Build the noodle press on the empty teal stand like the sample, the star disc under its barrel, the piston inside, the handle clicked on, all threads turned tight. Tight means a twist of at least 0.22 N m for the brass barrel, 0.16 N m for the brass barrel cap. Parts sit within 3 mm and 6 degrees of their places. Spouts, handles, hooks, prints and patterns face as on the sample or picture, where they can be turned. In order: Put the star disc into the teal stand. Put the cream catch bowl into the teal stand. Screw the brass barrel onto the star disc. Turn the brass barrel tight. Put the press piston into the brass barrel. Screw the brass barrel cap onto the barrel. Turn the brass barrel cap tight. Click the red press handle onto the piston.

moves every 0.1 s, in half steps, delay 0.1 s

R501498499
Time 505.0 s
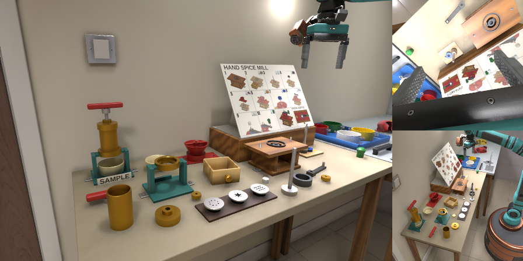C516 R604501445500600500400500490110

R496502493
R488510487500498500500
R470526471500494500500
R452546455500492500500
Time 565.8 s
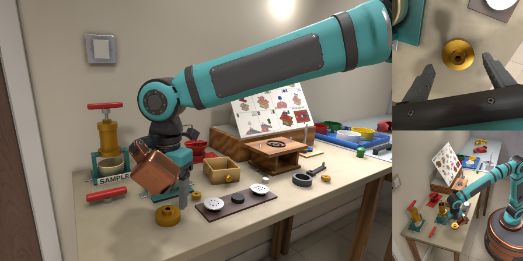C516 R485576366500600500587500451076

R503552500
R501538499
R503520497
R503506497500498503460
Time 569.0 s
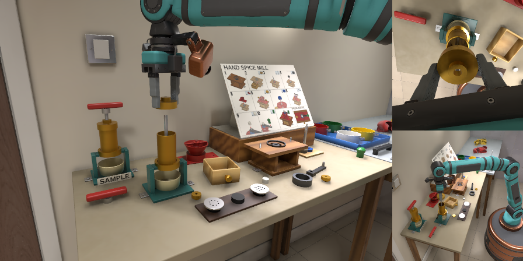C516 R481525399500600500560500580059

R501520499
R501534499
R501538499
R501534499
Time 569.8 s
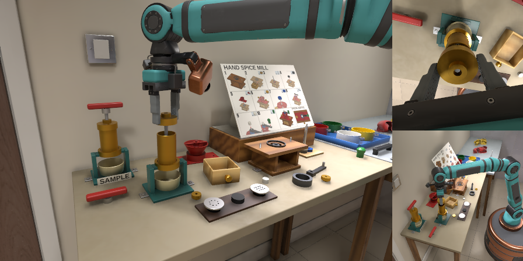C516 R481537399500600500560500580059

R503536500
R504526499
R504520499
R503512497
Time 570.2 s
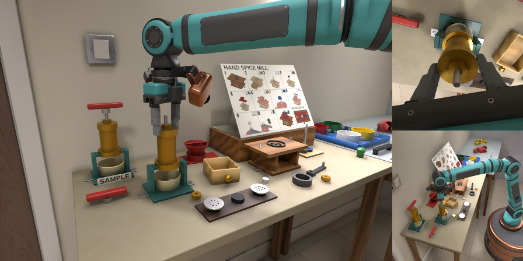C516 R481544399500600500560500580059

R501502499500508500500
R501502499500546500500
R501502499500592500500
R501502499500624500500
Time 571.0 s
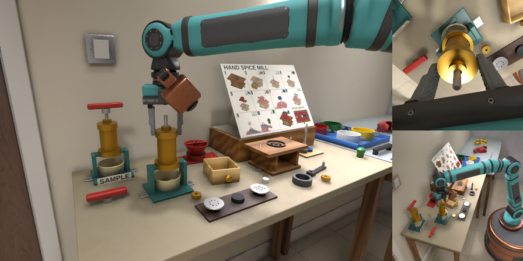C516 R481545399500600500600500498059

R501500499500638500500
R501500499500638500500
R501500499499638501500
R501500499499638501500
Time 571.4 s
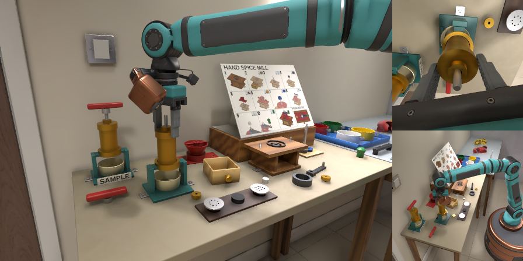C516 R481545399500600500565500424059

R501500499499638501500
R501500499500638500500
R501500499500638500500
R501500499500638500500
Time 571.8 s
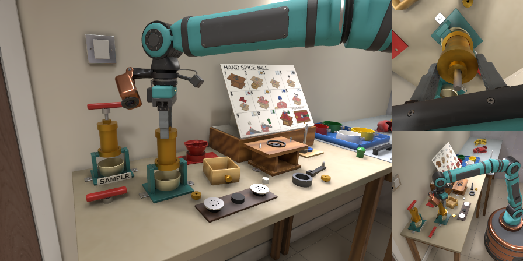C516 R481545399500600500477500403059

R501500499500636500500
R501500499500636500500
R501500499500638500500
R501500499501638501500
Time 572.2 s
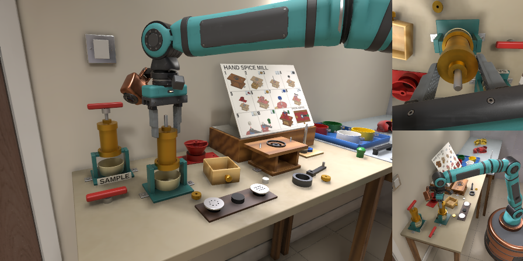C516 R481545399500600500412500452059

R501500499501638501500
R501500499501638501500
R501500499500638500500
R501500499500638503500
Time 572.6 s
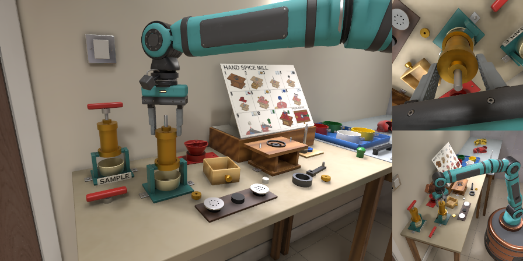C516 R481545399500600500403500523059

R501500499501638501500
R501500499501638501500
R501500499501638501500
R501498499501638501500
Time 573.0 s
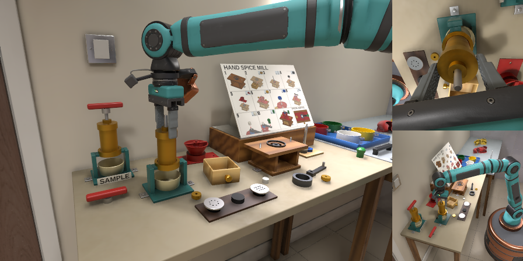C516 R481545399500600500452500588059

R501498499501630501500
R501498499501590501500
R501498499500546500500
hold
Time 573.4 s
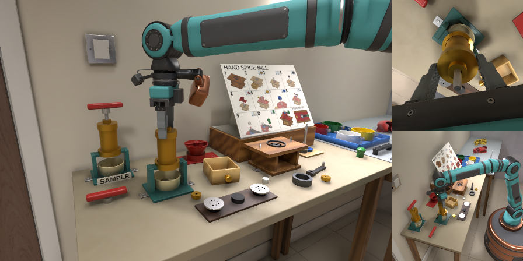C516 R481545399500600500520500598059

hold
hold
R501500499500500500510
hold
hold
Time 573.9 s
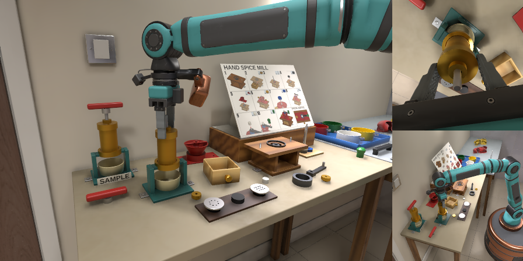C516 R481545399500600500522500598067

hold
R504496499501492501500
R504496499501454501500
R503496497500410500500
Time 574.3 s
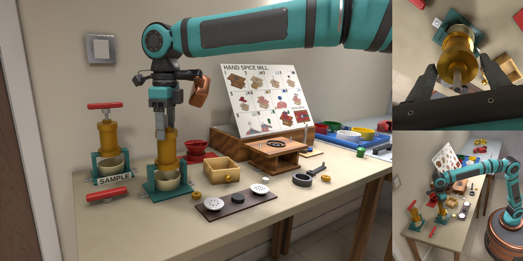C516 R481545399500600500521500598069

R501496499500380500500
R501498499500368500500
R501496499501366501500
R503496497501366501500
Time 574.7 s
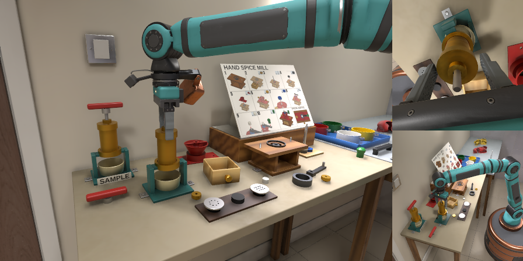C516 R481545400500600500459500591069

R501496499501366501500
R501498499500366500500
R501498499500366500500
R503498497501366501500
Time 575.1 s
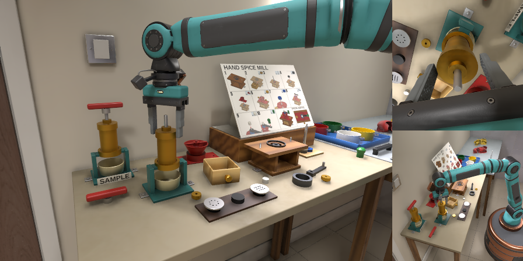C516 R481545400500600500405500532069

R503496497501366501500
R504496499501364501500
R501496499500364500500
R501498499500366500500
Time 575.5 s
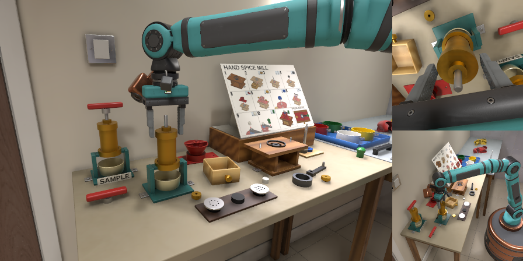C516 R481545399500600500418500443069

R501496499500366500500
R501496499500366500500
R503496500500366500500
R501498499500366500500
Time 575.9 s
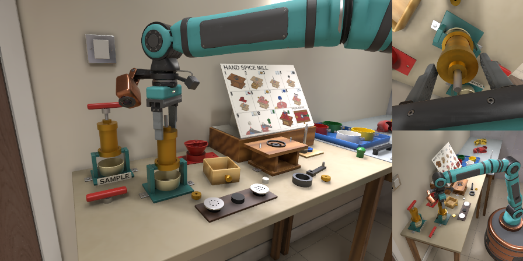C516 R481545399500600500486500401069

R503498497500366500500
R503496497500366500500
R503496497500366500500
R503496500500372500500
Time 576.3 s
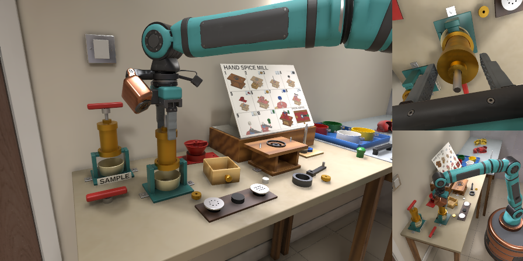C516 R481545399500600500563501422069

R501498499500404500500
R501498499500440500500
hold
hold
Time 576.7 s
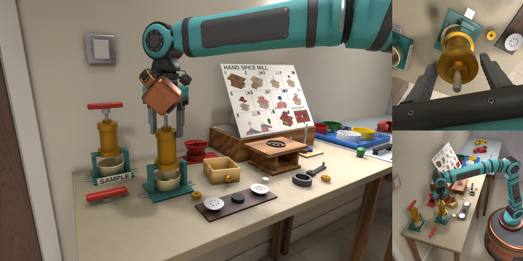C516 R481545400499600500594501467069

hold
R503496497500500500460
R503496497500500500460
R501496499500500500460
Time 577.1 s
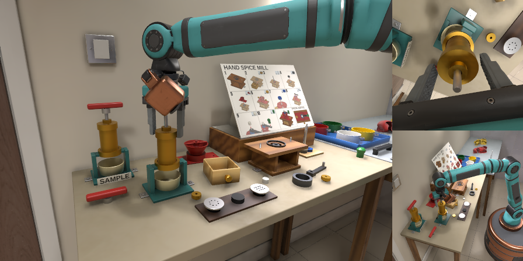C516 R481545399500600500595500468060

R501496499500500500490
R501496499500508500490
R501496499500546500490
R501496499500590500500
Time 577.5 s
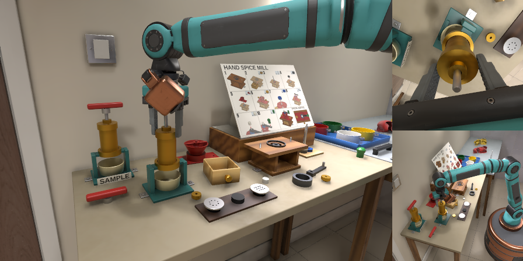C516 R481545399500600500594500467058

R501496499500622500500
R501496499500634500500
R501496499500636500500
R501496499500636500500
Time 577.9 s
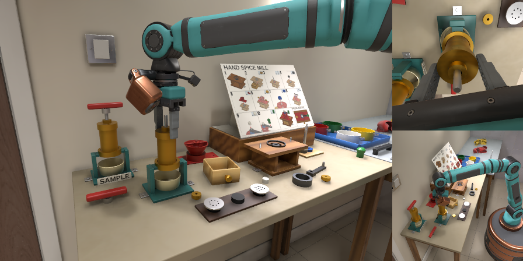C516 R481545399500600500557500418058

R501496499500636500500
R501496499499638501500
R501496499499638501500
R501496499499636501500
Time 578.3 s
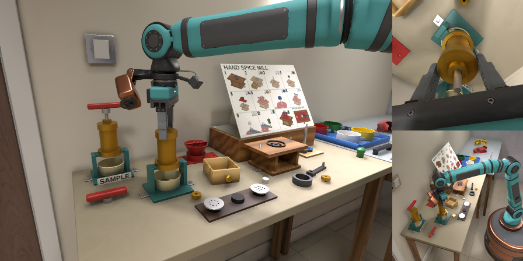C516 R481545399500600500477500403058

R501496499499636501500
R501496499499636501500
R501496499500636503500
R501496499501636501500
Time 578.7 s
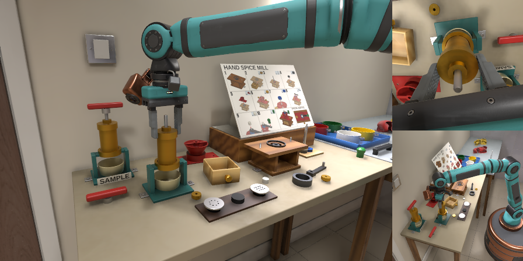C516 R481545399500600500412500452058

R501496499501636501500
R501496499501638501500
R501496499501638501500
R501496499501636501500
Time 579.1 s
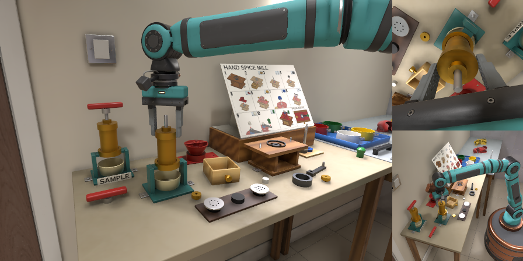C516 R481545399500600500406500533058

R501496499501636501500
R501496499501636501500
R501496499501636501500
R501494499501628501500
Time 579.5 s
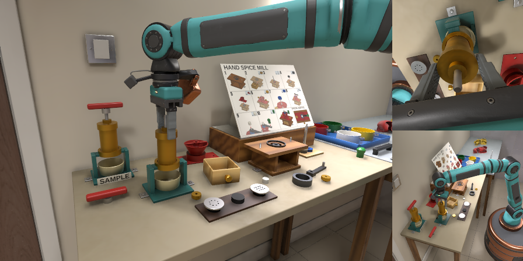C516 R481545399500600500462500592058

R501494499501590501500
R501494499501546501500
hold
hold
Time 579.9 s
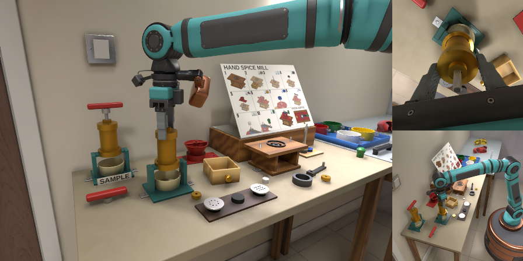C516 R481545399500600500520500598058

hold
R501494499500500500510
hold
hold
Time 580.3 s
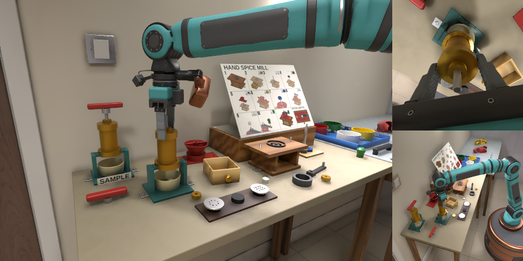C516 R481545399500600500521501598068

hold
R503498500503492500500
R503498500501454501500
R503498497501410501500
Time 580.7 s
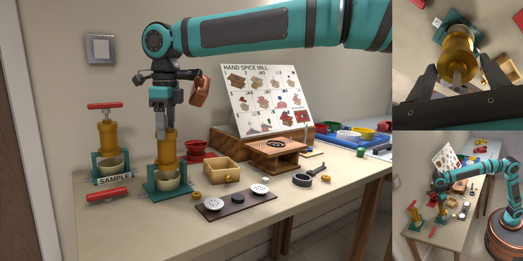C516 R481545400500600500514500599068

R503498497500380500500
R503496497501368499500
R501496499501366499500
R501496499500366500500
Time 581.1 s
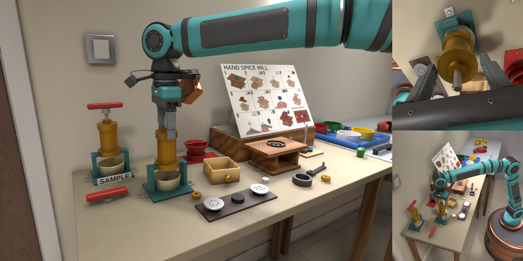C516 R481545400500600500450500586068

R501498499500366500500
R501498499501366501500
R503496497501366501500
R503496497500366500500
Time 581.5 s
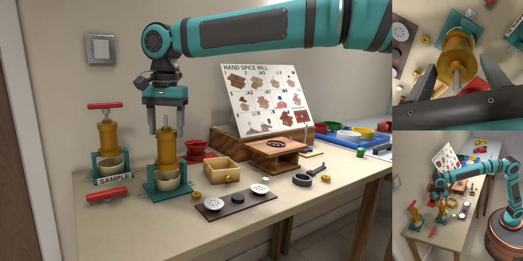C516 R481545400500600500402500522068

R504496499500366500500
R501498499500366500500
R501496499499366501500
R501496499500366500500
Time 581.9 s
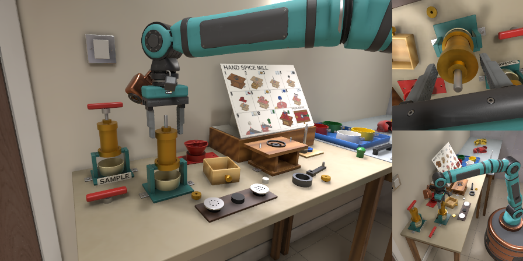C516 R481545399500600500424500435068

R503498500500366500500
R501498499500366500500
R503496497500366500500
R501496499500366500500
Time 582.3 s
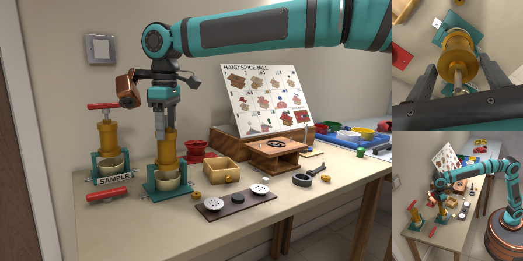C516 R481545400500600500485500401068

R503496497500364500500
R501498499500364500500
R501498499500366500500
R501498499500372500500
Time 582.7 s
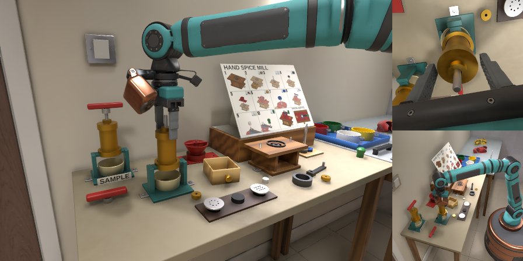C516 R481545399500600501563501422068

R504496499499404499500
R504496499499442499500
R501496499500474500500
hold
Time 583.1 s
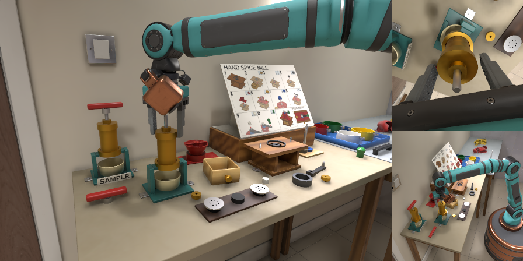C516 R481545400500600500594500466068

hold
R503498497500500500460
R503498497500502500460
R503498497500500500460
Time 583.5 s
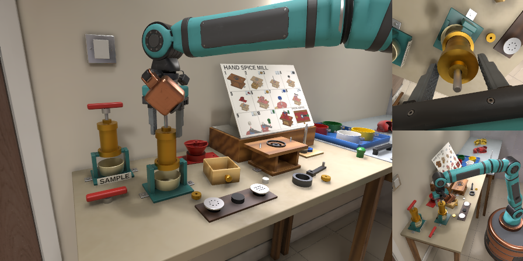C516 R481545399500600500595500469059

R501498499500500500490
R501498499500508500490
R501498499500548500490
R501498499500592500500
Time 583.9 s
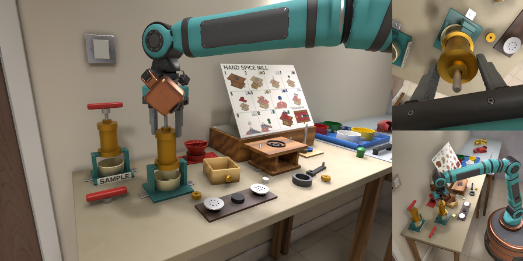C516 R481545399500600500594500465059

R501496499500622500500
R501496499500632500500
R501496499500636500500
R501496499500636500500
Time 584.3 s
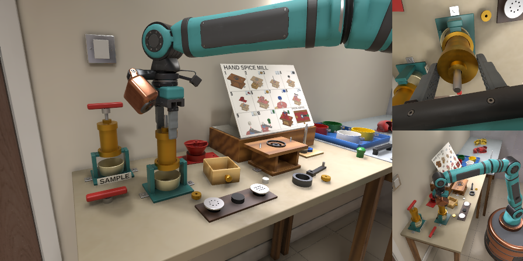C516 R481545399500600500538500408059

R501496499500636500500
R501496499499636501500
R501496499500638503500
R501496499500638503500
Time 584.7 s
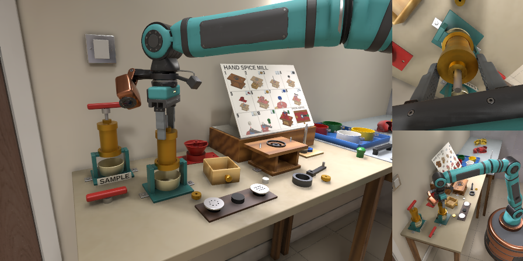C516 R481545399500600500467500406059

R501496499501636501500
R501496499500636500500
R501496499500636500500
R501496499501636501500
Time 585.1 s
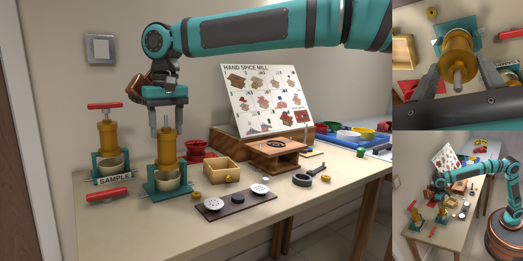C516 R481545399500600500408500462059

R501496499501636501500
R501496499501636501500
R501496499501636501500
R503496500501636501500
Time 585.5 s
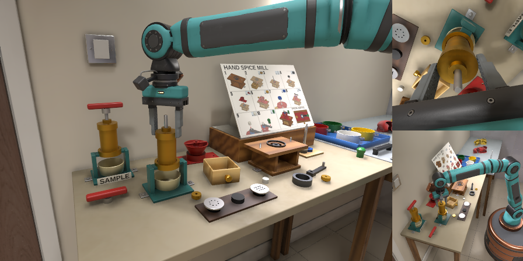C516 R481545399500600500415500552059

R503496500501638501500
R503496500501638501500
R501496499501636501500
R501496499501628501500
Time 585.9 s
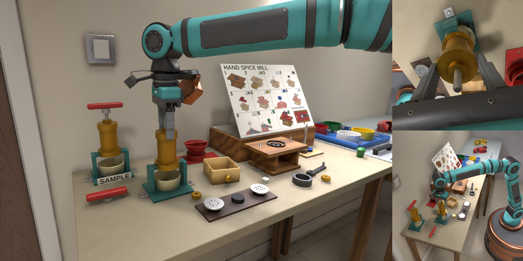C516 R481545399500600500472500596059

R501496499500590500500
R501494499500546500500
hold
hold
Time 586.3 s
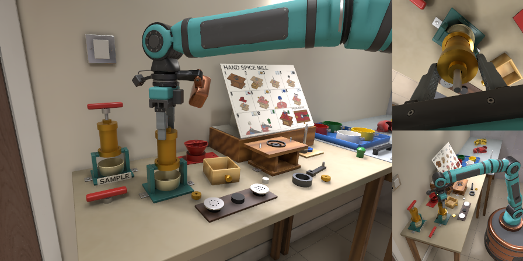C516 R481545399500600500522500598059

hold
R503494500500500500510
R503494500500500500509
hold
hold
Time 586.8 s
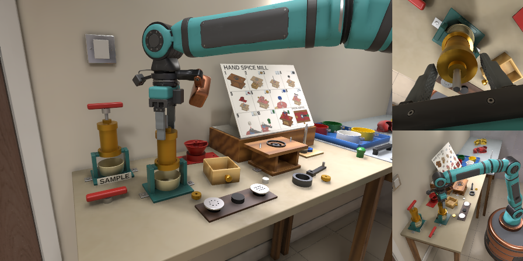C516 R481545400500600500522500598068

R502498496500492500500
R503498497500456500500
R503498497501414501500
R501498499501382501500
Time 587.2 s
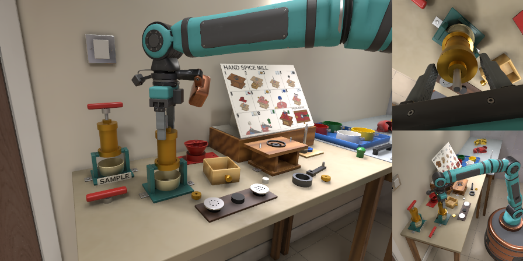C516 R481545399500600500514500599068

R501496499503372500500
R501496499501370499500
R501496499500370500500
R503498497500370500500
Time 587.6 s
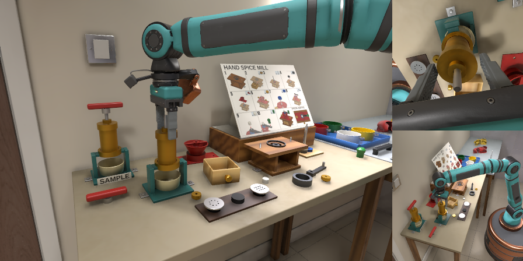C516 R481545400500600500436500577068

R503498497501370501500
R503496497501370501500
R501496499500372500500
R503496500500372500500
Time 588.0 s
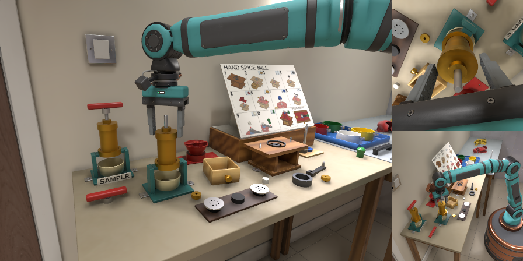C516 R481545399500600500400500507068

R501498499500370500500
R503496497501370501500
R503496497500370500500
R501496499500370500500
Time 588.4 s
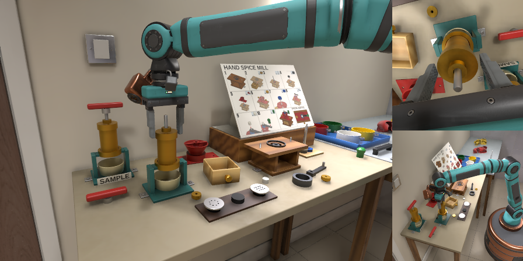C516 R481545399500600500419500442068

R503498500500370500500
R501498499500370500500
R504496499500372500500
R501496499500372500500
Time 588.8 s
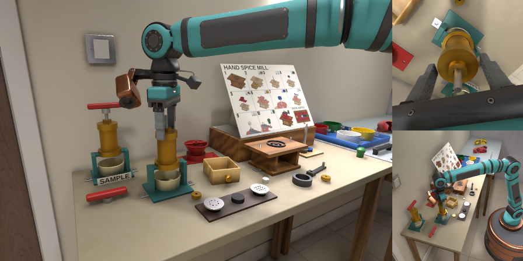C516 R481545400500600501485501401068

R501498499500370500500
R501498499500370500500
R501498499499376499500
R503496497499408499500
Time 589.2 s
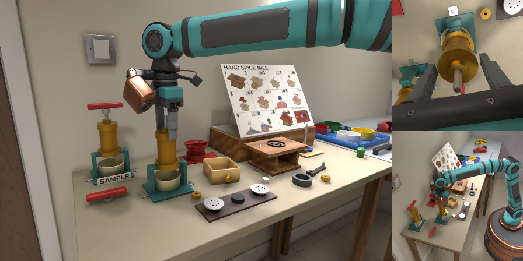C516 R481545400500600501560501420068

R501496499500442500500
R503496497500474500500
hold
hold
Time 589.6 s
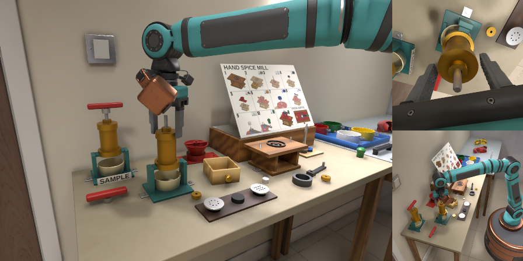C516 R481545399500600500589500454068

R501498499500500500460
R501498499500500500460
R501498499500500500460
R501498499500502500490
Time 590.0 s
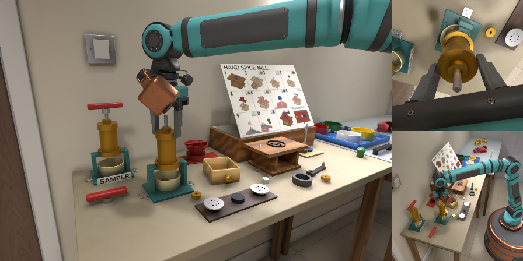C516 R481545399500600500589500454059

R501498499500508500490
R501498499500546500490
R501498499500588500500
R501498499500620500500
